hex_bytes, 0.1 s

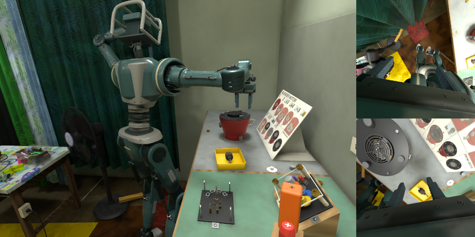R 325 304 1083, 0 100 0, 79 0 -61, 57. L -224 18 1496, 0 100 0, 69 0 -72, 110. Base. Camera 541, -2 30 95, 100 8 0

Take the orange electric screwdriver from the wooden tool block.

7E38F87CE80A7F38E571C800800800800800800000800800800
